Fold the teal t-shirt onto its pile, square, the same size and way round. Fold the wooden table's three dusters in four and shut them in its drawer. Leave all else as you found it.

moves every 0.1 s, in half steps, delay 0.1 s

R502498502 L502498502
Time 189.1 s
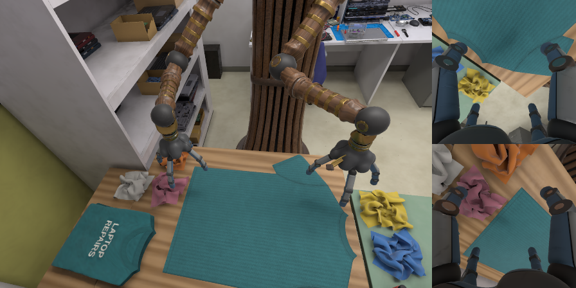C548 R442685394500600500596500473196t500390679i609500679m500609679r391500679e440620498 L598682364500600500404500527195t500610679i610500679m500390679r390500679e557618460

R494488511500504500500
R480474525500508502500
R468462537502512502500
R465458543504514503500
R460454546504514503500
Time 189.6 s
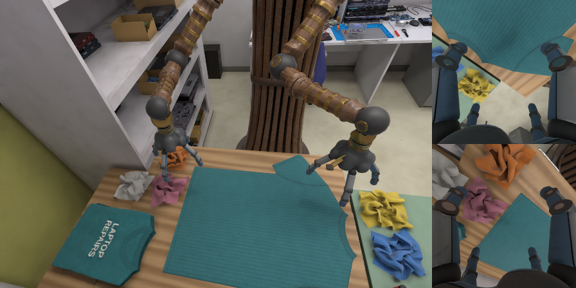C548 R436679400499600501594501466196t500390679i609500679m500609679r391500679e439620503 L598682364500600500404500527195t500610679i610500679m500390679r390500679e557618460

R458452550504516503500 L504500501
R453448551504518503500e464474533
R453444553504518503500e437446538
R448442558504518503500e422426542
R446442560504518501500e422416546
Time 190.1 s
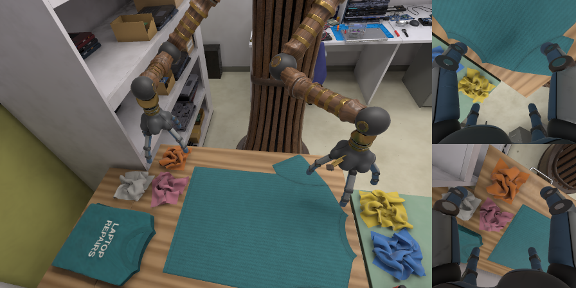C548 R423666414496600503587505452196t500390679i609500679m500609679r391500679e430615513 L598682364500600500404500527195t500610679i610500679m500390679r390500679e557618460

R446440560504520501500e424406546
R446438560504520503500e430398547
R445436562504520503500e436392546
R445436562504520501500e448398546
R447438562504520501500e458406544
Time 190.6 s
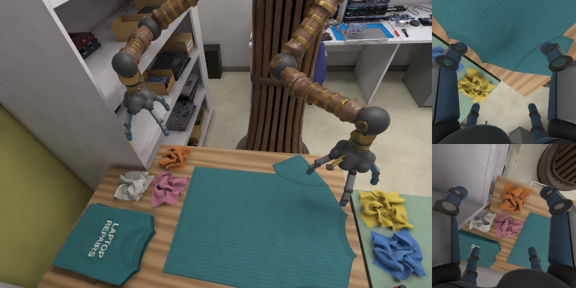C548 R407650431494600507576509436196t500390679i609500679m500609679r391500679e411590529 L598682364500600500404500527195t500610679i610500679m500390679r390500679e557618460

R446438560504520501500e473428542
R442438560504520503500e477426541
R428432567505520505500t500482494e479420543
R415428573505516505500t500468490e485432540
R402430577505516505500t500454486r494495498e485420540
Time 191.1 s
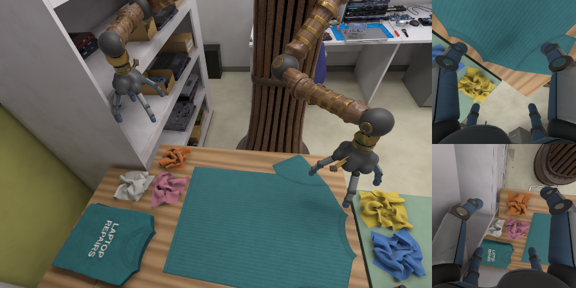C548 R401636442495599509563510423162t500428688i609500679m500609679r398510681e404570541 L601683363500600501404500526195t500610679i610500679m500390679r390500679e557618460

R491506507500498498500t500448484i499500500m500499500r490490497 B500500500
Rt500443479r490490496 L489496504
Rt500451478r492491496
R473500514t500457480r492493497
Rt500456480r492494497
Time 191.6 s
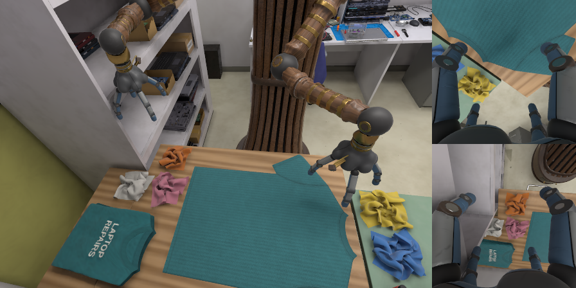C548 R403636442496600509561509421183t500406682i608500679m500608679r394499680e404570541 L600682364500600500404500526195t500610679i610500679m500390679r390500679e557618460

Rt500458480r492497497
R469494517r492498497
R469496515t500462481r492500497
R469496515r493501497e496486499
R471496516
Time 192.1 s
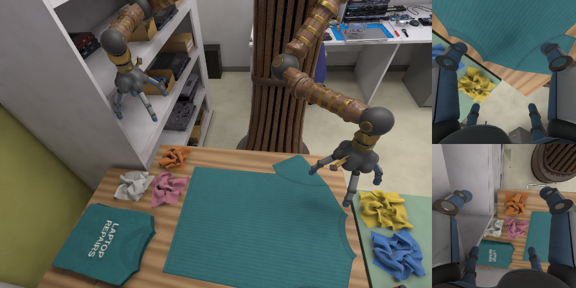C548 R404636441496600509560509420189t500400680i608500679m500608679r392496679e405571541 L600682364500600500404500526195t500610679i610500679m500390679r390500679e558618460

R471496514r493502497
R473496514r494503497
R473496514
R474496512r495504498
R476496512t500466484
R483498507
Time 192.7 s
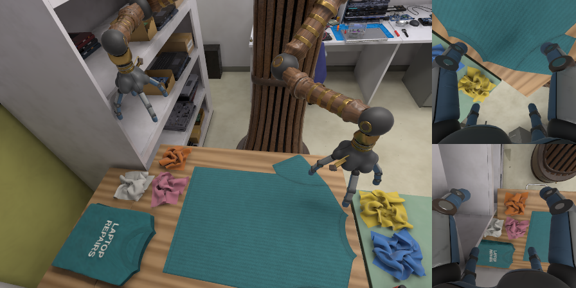C548 R405637441496600509559509420193t500396679i608500679m500608679r391499678e404570540 L600682364500600500404500526195t500610679i610500679m500390679r390500679e558618460

R494502499t500469485r495503499
R506506491t500474486r501500501
R515508484t500480489r505499502
R526510480t500488493
R534512475t500496498
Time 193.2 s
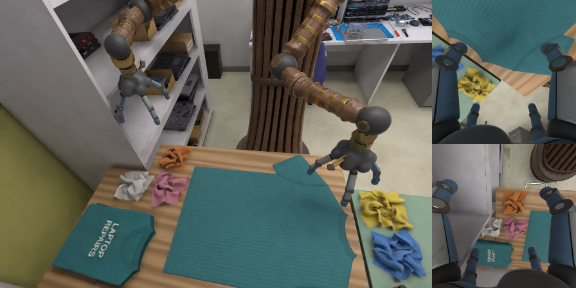C548 R407639439496600509560509420196t500372669i608500679m500608679r389501678e405572538 L599682364500600500404500527195t500610679i610500679m500390679r390500679e557618460

R543512470t500509506r502500501
R543512470t500519511e500506462
R538512476t500519510
R531510481
R520504491
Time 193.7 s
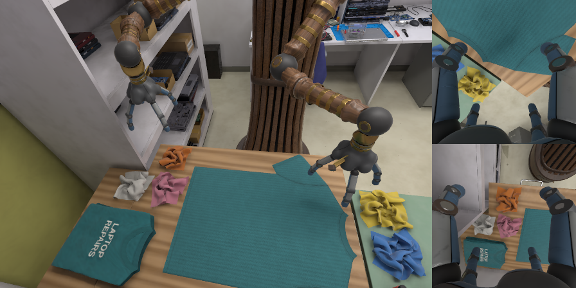C548 R417643430496599509562510423196t500388678i608500679m500608679r392500679e405575528 L600682364500600500404500526195t500610679i610500679m500390679r390500679e558618459

R508500499
Rt500501500
hold
hold
hold
R504496501
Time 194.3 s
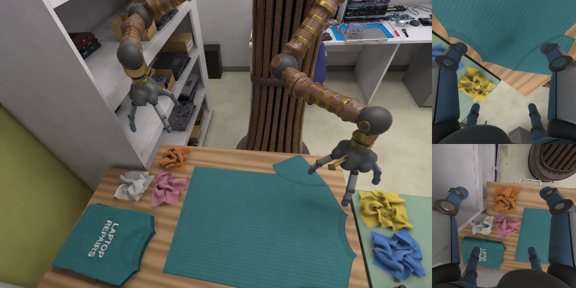C548 R419644430496600509563509423196t500392679i608500679m500608679r392500679e405576527 L599682364500600500404500526195t500610679i610500679m500390679r390500679e558618459

R506494501
hold
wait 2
Li503500499r497500499
Li513500495r487500495
Li523500489r477500489
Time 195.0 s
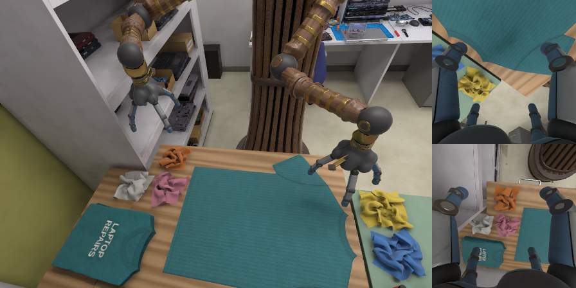C548 R419643429496600509563509423196t500392679i608500679m500608679r392500679e405575526 L600682364500600500404500526195t500610679i610500679m500390679r390500679e558618459

Li529500483r471500483
Li523500484r478500484
Li512500490r488500490
Li505500495r495500496
Li505500496r497500497
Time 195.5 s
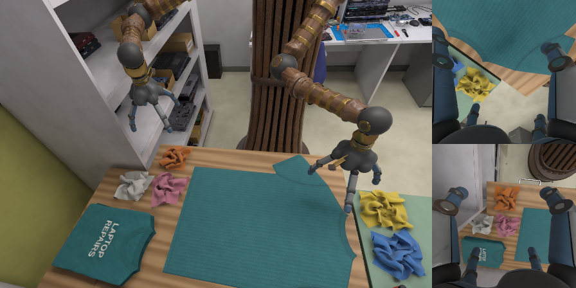C548 R419643429496600509563509423196t500392679i608500679m500608679r392500679e405575526 L600682364500600500404500526195t500610679i642500661m500390679r360500662e558618459

Li505500495m500501500r494500495
R511504498498496500500 L499500508t500494500m500506500
R520514491498490500500 L493500519t500488500m500512500
R529522486498486500500 L489500529500498500500t500489500m500512500
R533526483498484500500 L486500534t500491500m500511500
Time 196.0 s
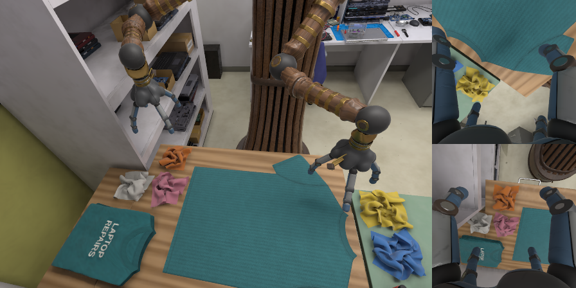C548 R421645428496600508565509425196t500392679i608500679m500608679r392500679e406576526 L599682366500600500404500526186t500603679i641500662m500397679r355500659e557619461

R535530481498482498500 L484500536500498500500t500494500m500511500
R538532480498480498500 L484502538t500495500m500511500
R540534478496478499500 L483502540t500495500m500511500
R542534476496478499500 L483502542502498500500t500493500m500511500
R544536477496476497500e509512469 L481502544t500492500m500511500
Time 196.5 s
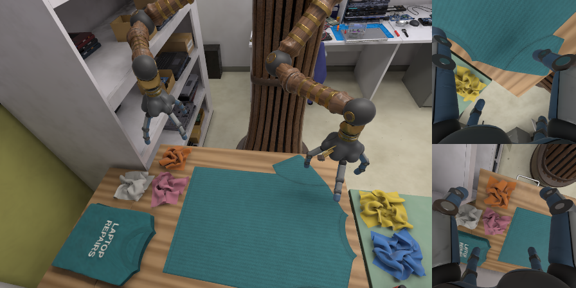C548 R430654422496600506578506438196t500392679i608500679m500608679r392500679e408581520 L594683376500600500403501525156t500591679i640500662m500415679r355500658e554620472

R544538477496476497500 L481502544500498500500t500492500m500511500
R542536476496478497500 L481502544500496500500t500492500m500512500
R542536478496478497500 L481502544t500492500m500512500
R542534476496478497500 L481502542502498502500t500492500m500512500
R542532478496478499500 L481500540t500492500m500512500
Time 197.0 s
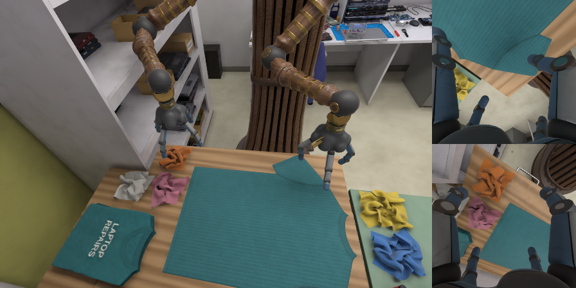C548 R441665415498600503590503457196t500392679i608500679m500608679r392500679e410585512 L588683388501600499403501522126t500578679i640500662m500432679r355500658e552620486

R540532480496480499500 L482500538502498500500t500492500m500512500
R535530481498482498500 L484502536t500489500m500512500
R533526481498484498500 L487502532t500488500m500513500
R529522484496486499500 L487500528500498500500t500488500m500513500
R522514491498488500500 L493500521t500487500m500513500
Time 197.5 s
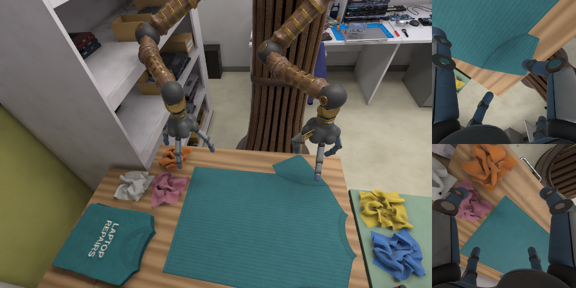C548 R451674409500600501597501475196t500392679i608500679m500608679r392500679e414589504 L583684397500600500402500521092t500563679i640500662m500451679r355500658e549619496

R511504498 Lt500487500m500506500
R502498500498500500500 Lt500487500m500506500
Lt500487500m500504500
R502498502 Lt500497499m500503499
Lt500492496i504500497m500514494r501500501
